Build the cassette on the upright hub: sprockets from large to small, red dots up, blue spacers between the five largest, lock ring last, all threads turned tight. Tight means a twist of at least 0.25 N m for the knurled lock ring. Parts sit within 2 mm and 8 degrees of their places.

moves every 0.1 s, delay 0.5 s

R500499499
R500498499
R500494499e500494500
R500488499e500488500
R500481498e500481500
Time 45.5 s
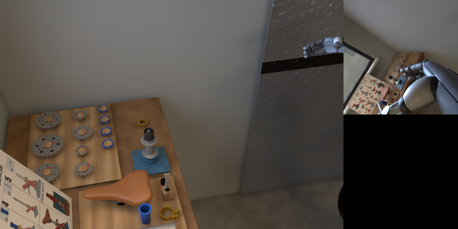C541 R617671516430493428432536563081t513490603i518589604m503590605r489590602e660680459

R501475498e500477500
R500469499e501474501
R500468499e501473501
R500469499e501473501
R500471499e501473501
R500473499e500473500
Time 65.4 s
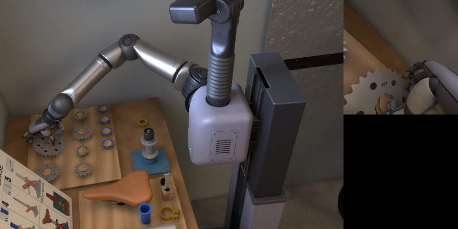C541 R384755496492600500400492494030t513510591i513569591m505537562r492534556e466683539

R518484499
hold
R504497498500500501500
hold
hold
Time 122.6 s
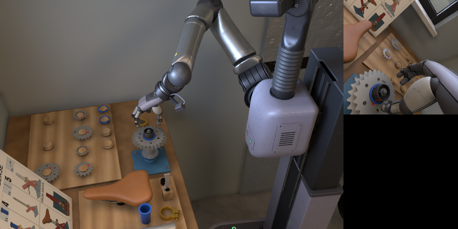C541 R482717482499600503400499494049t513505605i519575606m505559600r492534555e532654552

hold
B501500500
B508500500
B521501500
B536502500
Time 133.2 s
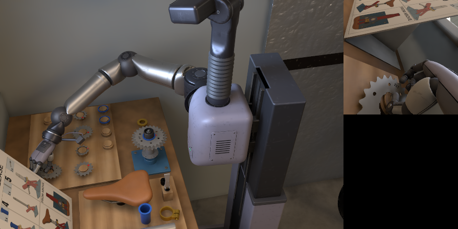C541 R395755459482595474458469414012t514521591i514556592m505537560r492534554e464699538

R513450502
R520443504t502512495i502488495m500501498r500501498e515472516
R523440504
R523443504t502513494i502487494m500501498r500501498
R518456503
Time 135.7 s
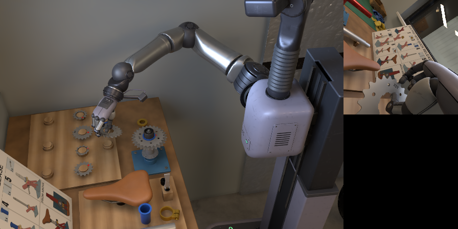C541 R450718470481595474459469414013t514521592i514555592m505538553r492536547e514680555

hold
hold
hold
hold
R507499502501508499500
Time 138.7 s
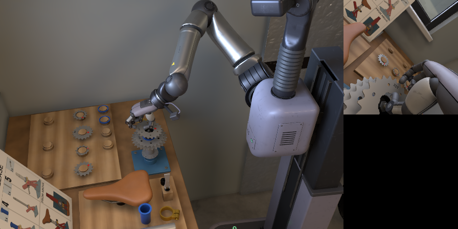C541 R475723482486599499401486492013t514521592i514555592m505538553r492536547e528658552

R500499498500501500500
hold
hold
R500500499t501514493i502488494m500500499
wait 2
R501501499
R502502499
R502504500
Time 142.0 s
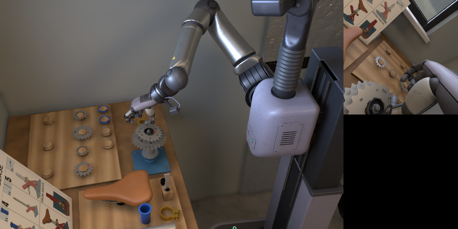C541 R475717482486599498401486493019t514517591i514560592m505536557r492535551e530657553

Rt521513503i500515506m500499513r500499506
Rt537529497i502538504m498524538r499506528
Rt540544485i507552491m498568538r496541545
Rt522552473i506544485m499586515r494578529
Rt501546470i507521489m501569491r495580503
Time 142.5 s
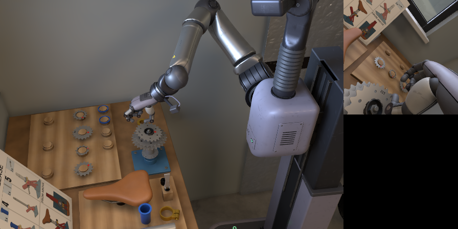C541 R475717482486599498401486493017t514519590i514560591m505537562r492534555e530657553

Rt490529480i504507494m501532484
Rt491512492i501498502m500508493
Rt495496505i495482514m499484509r500497502
Rt494482511i492455523m499443512r502459515
Rt485470512i493433518m501419485r505424497
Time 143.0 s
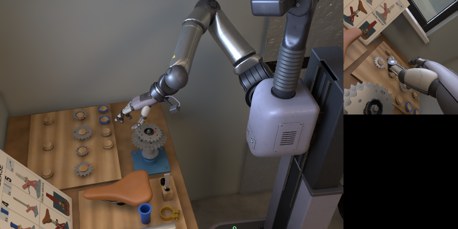C541 R475717482486599498401486493030t559573570i520617585m503615598r486600598e530657553

Rt475462503i497442507m502432463r505427470
Rt475468495i500465499m502466459r504455458
Rt483479494
Rt491489497i500496499
Rt496495500r500499494
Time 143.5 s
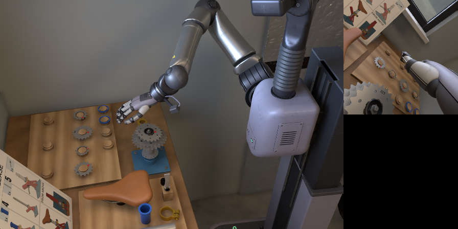C541 R475717482486599498401486493001t546576571i515591603m503589605r487595599e530657553

R503503500t497497499i501496499r500500496
R507508501501500500500
R509514501
R508515500
R505514499
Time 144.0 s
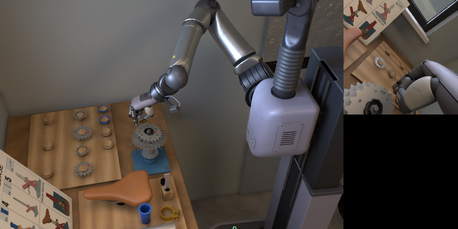C541 R475717482486599498401486493000t519539569i514544605m505537562r492534559e530657553

R502510499
R501507499
R500505499
R501505499
R501505499
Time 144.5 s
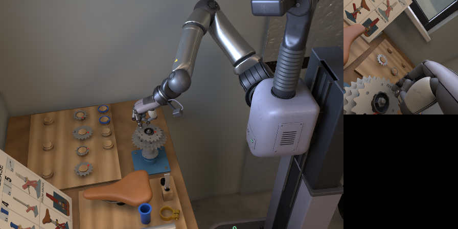C541 R477721482486599499401486493000t517537568i515540605m505537562r492534556e530658553

R501501499
R500493499i500499500
R502486499
R504481499i500499500
R509481499
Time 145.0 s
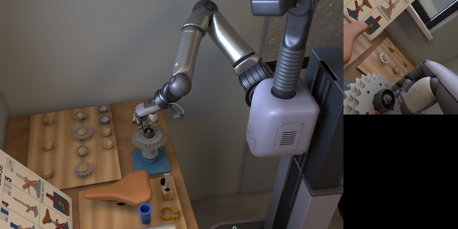C541 R477724482486599499401486493000t517537568i515540605m505537562r492534556e529659553

R514482499
R515486499
R510491499
hold
hold
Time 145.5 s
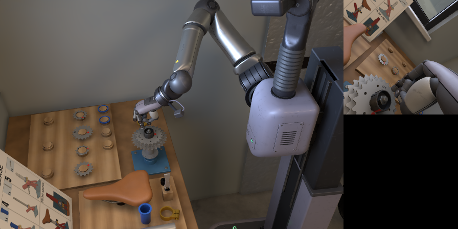C541 R478720482486599499401486493000t517537568i515540604m505537562r492534556e530658553

hold
Ri500501500
Rt500500506i499508502m500500503
Rt499493525i500522504m499504519
Rt497472536i502539502m499524537
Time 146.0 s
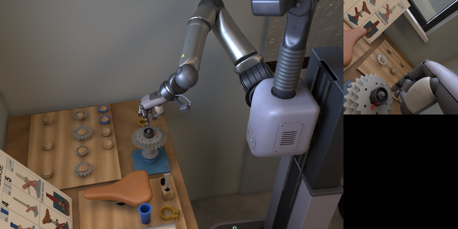C541 R482716482486599499401486493000t517537568i515540604m505537562r492534556e533656555

Rt496457530i503540499m501544538
Rt497460515i503525498m503545525
Rt498474501i502515496m500529509
Rt499488497i503506498m500517500
hold
Ri502504499m500506499
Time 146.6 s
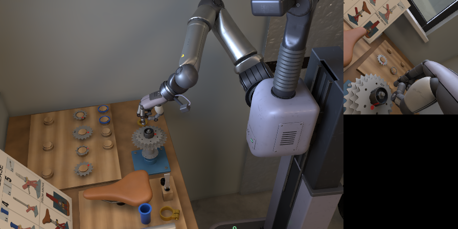C541 R482716482486599499401486493005t516532589i514559608m504540581r492534556e533656555

Rt500499500
hold
Rt500502501i500499500m500499500
R494500507500501501500t500515501i500490501m500490500
R483501518501503504500t500512501i500487501m500488500
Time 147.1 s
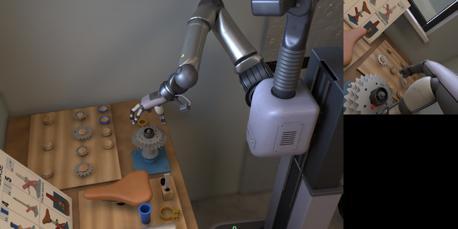C541 R482716482486599499401486493081t513490603i519585606m505587605r492534556e533656555

R470502531501505506500t500511500i500488500m500488500
R461504540500507508500t500509500i500490500m500488500e506522520
R456505545500508508500t500505500i500499500m500497500r500500499e505525520
R454507547500509508500t500513500i500495500m500494500r500500498e504524518
R454510547501508507500t500502500i500500499m500499500r500500499e501522513
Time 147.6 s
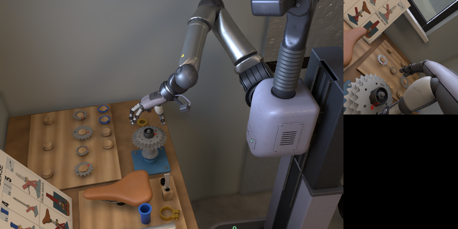C541 R482716483486599499401486493081t513492604i520585605m505587605r492534556e533656555

R455515546501508506500t500509500i500495500m500495500r500500499
R456522544501506503500t500498500i501500500m500499500r500500501
R458530543500505500500t500498500i500499500m500498500
R461537540499503497500
R464542537499502495500
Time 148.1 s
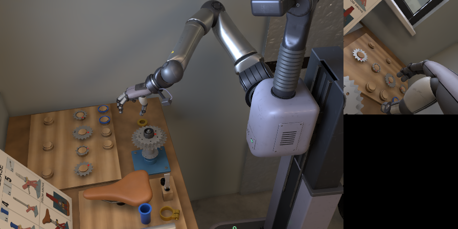C541 R466718499476597501403476502053t513508605i520573606m505573605r492534555e536664563

R468544533499501492500
R471543528499500490500
R478539520499500487500
R486533512498500484500
R493526505498500485500
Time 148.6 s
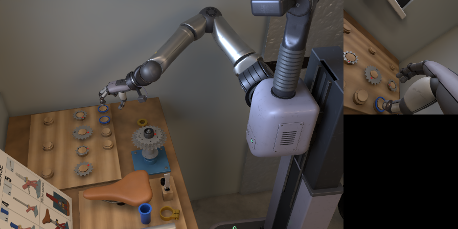C541 R447728518474596503404473511047t513510605i520570605m505570605r492534555e533671565

R497519501498500490500
R499512499
R500506499
hold
hold
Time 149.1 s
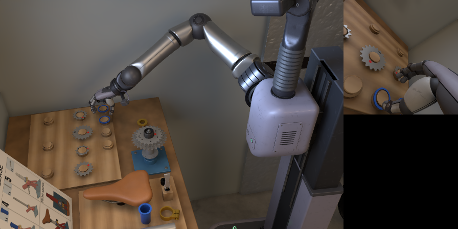C541 R436746529490599502401490512047t513510605i520569605m505569605r492534555e524674559

hold
hold
hold
hold
R501498500
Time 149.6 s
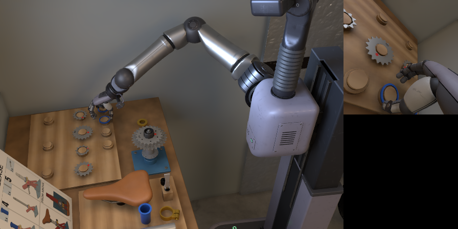C541 R435752529499600500401499512047t513510605i520569605m505569605r492534555e521675555

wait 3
R503502501
R505505502501500499500
R505507502
R504508501
R502508500500500500500
R501507500
hold
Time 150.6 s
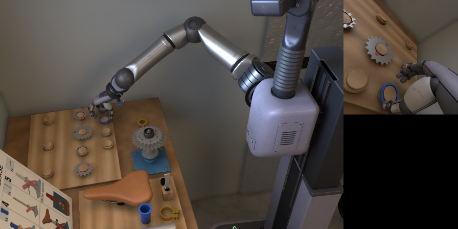C541 R435752530499600500401499512047t513510605i520569605m505569605r492534555e521675556

R500502500
hold
R501500499t500504500i500496500m500496500
Rt500505500i500495500m500495500
Ri500495500m500495500
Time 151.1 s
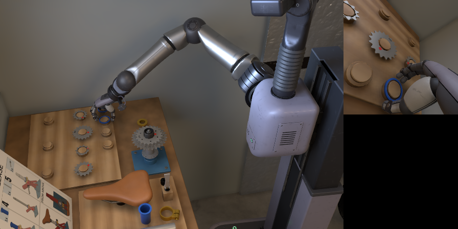C541 R436755530500600501401500512047t513510605i520569605m505569605r492534555e521676556

Rt500504500i500495500m500496500
Ri500499500m500499500
Rr500500498
R501498499t500504499i500499500m500498499
R501495499r500500497
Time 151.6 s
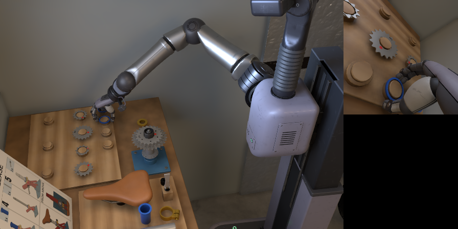C541 R436756530500600501401499512041t513513605i520566605m505566605r492534555e520677556

R501492499i500498500
R500489499m500498500
R500488499
R500487499r500501499
R501487499
R501490500
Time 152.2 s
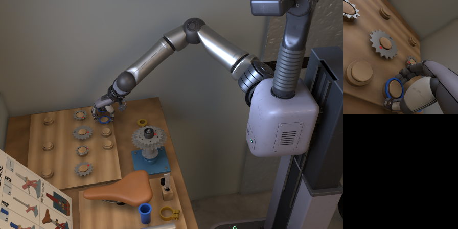C541 R436755530500600501401499512038t513514604i520565605m505564605r492534553e520676556

Re502501503
hold
hold
hold
hold
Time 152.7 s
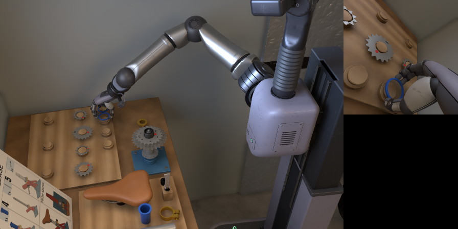C541 R436751530500600500401500512038t512514604i520564605m505564605r492535552e522675556

R511488488500498500500
R521476477500496500500
R530465467500494500500
R534461464500493500500
R535460463500492500500e520486509
R536460462500492500500
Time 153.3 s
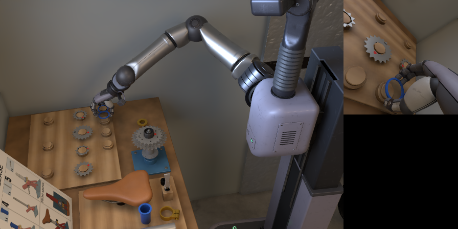C541 R436750530500600501401499512038t512514604i520564605m505564605r492535551e522675557

R536460461500492500500
R536461461499492500500
R537465460500492500500
R538471460500492499500
R537479460500492499500e506488496
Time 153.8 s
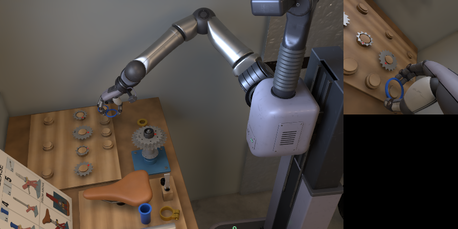C541 R447737519499600500400499504038t512514604i520564605m505564605r492535551e529668560

R536486461500492499500t501503500
R536492461499492500500
R535496463500492500500
R531501466499493500500
R526505472500494500500
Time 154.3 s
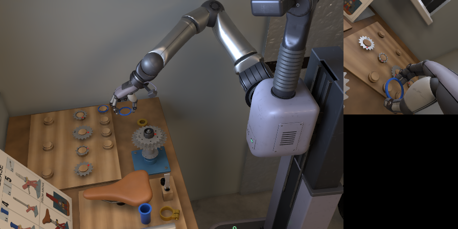C541 R463722503499600500400499492038t512514604i520564605m505564605r492535551e535662561

R517509480
R510511489
R505513494500499499500
R502513497
R501509498
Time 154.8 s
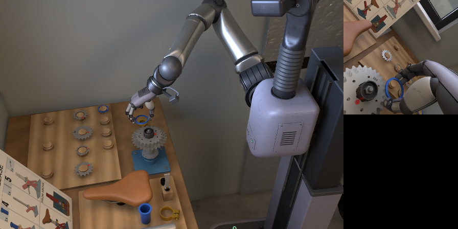C541 R479719486499600499402499480038t513514604i520564605m505564605r492535551e535656556

hold
hold
hold
hold
hold
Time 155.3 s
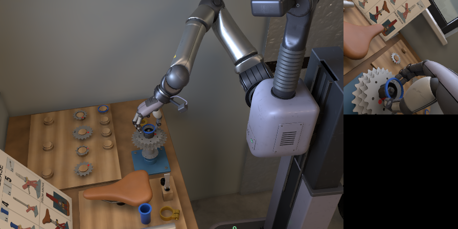C541 R482723482499600500403499477038t513514604i520564605m505564605r492535551e533655554

R500500500
hold
R500500499
R500500499
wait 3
R500500500499500500500
R500502500
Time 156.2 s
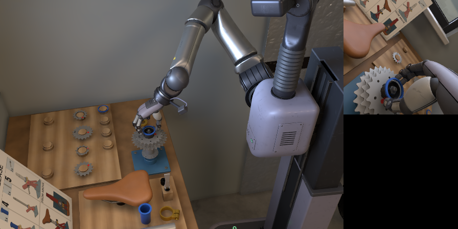C541 R482724482500600499403499477038t513514604i520564605m505564605r492535551e533656554

R500503500
hold
R500501498
hold
R501500498
R501500499
hold
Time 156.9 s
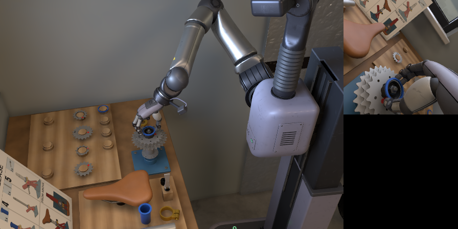C541 R482725482500600498403499477038t513514604i520564605m505564605r492535551e533656555

R501500500
Rt499504500
R500500500
hold
hold
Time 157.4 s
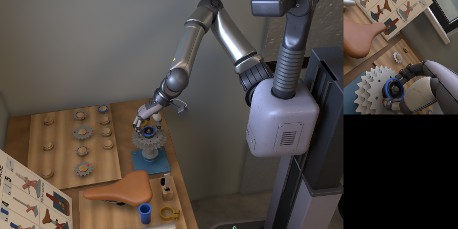C541 R482726482500600499403499477038t513514604i520564605m505564605r492535551e533656554

R500500499
R500501498
R500503498
R501505499e496504501
R501507499t501503500m500499500
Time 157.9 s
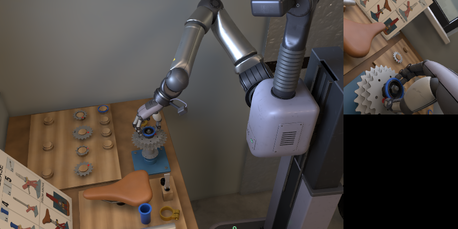C541 R482726482500600499403499477038t512514605i520564605m505564605r492535551e533656555

Rt500501500i500499500
R500503499t500499500i500501500m500501500
Rt500498500i500503500m500502500
Rt500496500i500504500m500504500
Rm500504500
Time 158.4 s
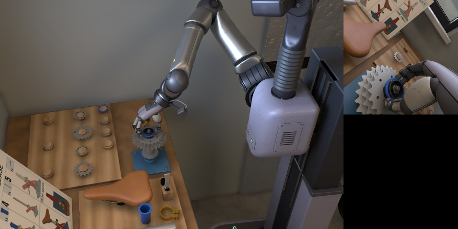C541 R482727482500600499403499477038t512514605i520564605m505564605r492535551e532657555

Rt500496500
Ri500501500m500503500
Rt500497500
R501495499m500502500
R501488499
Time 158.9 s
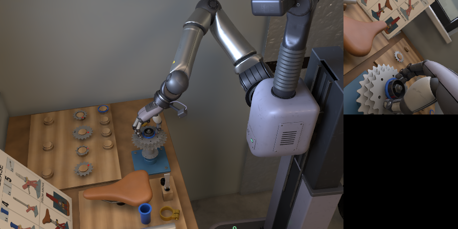C541 R482728482500600499403499477042t512512605i520567605m505566605r492535551e531657554

R500481499r500500501
R500477499t500501500m500499500r500499502
R501475499r500499503
R501476499r500499503
R501482499
hold
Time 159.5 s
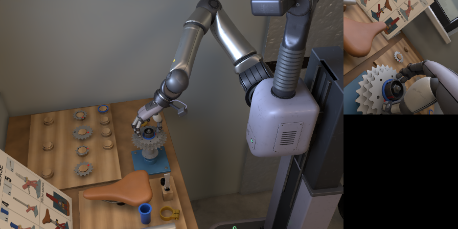C541 R482725482500600499403499477048t512508605i520569605m505570605r492535552e533657555

hold
hold
R500500499
hold
R492501503500502502500t500492500i500509500m500509500
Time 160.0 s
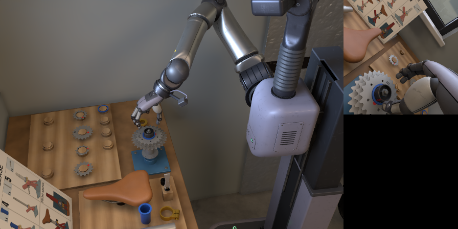C541 R482717482499600498403499477047t512509605i520569605m505569605r492534555e536654556

R478502511500506505500t500484500i500517500m500517500
R462503519500510509500i500516500m500516500e494507500
R450504525500514513500t501490499e490509499
R443505528501515515500e487509497
R441506530501516515500e484509494
R440510530501515513500
R441515529500513511500
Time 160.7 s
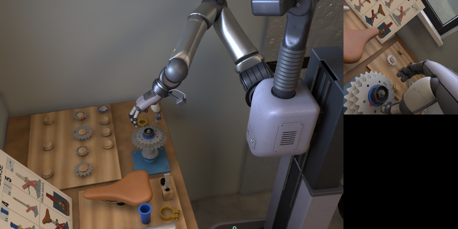C541 R480717483497600498402497479061t512502605i520577606m505576606r492534555e535655555

R442522528500510507500
R444528528500508504500
R446535527500505500500
R449540525499503497500
R453542523499501494500
